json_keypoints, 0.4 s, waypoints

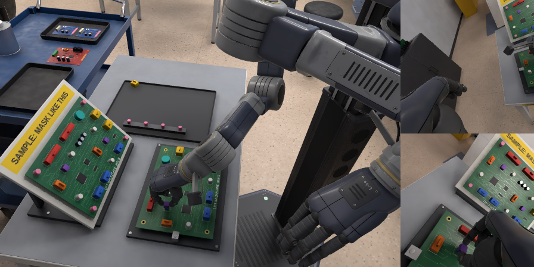R 508 100 54, 0 0 -100, 88 -48 0, 4, tips 15 33 124, 16 60 125, 6 44 72, -10 40 65, -21 39 58. L 328 383 307, 0 0 -100, -100 0 0, 96, tips 15 12 123, 21 -106 124, 4 -106 125, -13 -107 122, -28 -104 102. Base. Camera 596 540 751, -26 -66 -70, -94 33 4
{"right": {"points": [507.5, 99.7, 173.5, 497.1, 105.5, 53.5, 518.0, 94.1, 53.5], "thumb": [14.7, 33.2, 124.3], "index": [15.5, 60.2, 125.4], "middle": [6.2, 43.9, 72.4], "ring": [-10.1, 40.2, 64.6], "little": [-21.3, 39.3, 57.9]}, "left": {"points": [328.5, 383.0, 427.2, 270.2, 383.0, 307.4, 386.2, 383.0, 307.1], "thumb": [15.1, 12.0, 123.1], "index": [21.1, -105.7, 124.2], "middle": [4.0, -106.2, 125.3], "ring": [-12.5, -106.9, 121.5], "little": [-28.1, -104.4, 102.2]}, "base": [0.0, 0.0, 0.000]}

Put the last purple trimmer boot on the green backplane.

{"right": {"points": [505.5, 100.4, 165.5, 496.4, 105.5, 45.5, 515.0, 95.4, 45.5], "thumb": [14.7, 34.4, 123.9], "index": [15.3, 59.3, 124.7], "middle": [6.1, 43.9, 72.2], "ring": [-9.7, 40.7, 65.0], "little": [-21.1, 39.3, 57.6]}, "left": {"points": [328.3, 382.7, 427.3, 270.2, 382.8, 307.4, 386.2, 382.8, 307.2]}, "base": [0.5, 0.1, 0.000]}
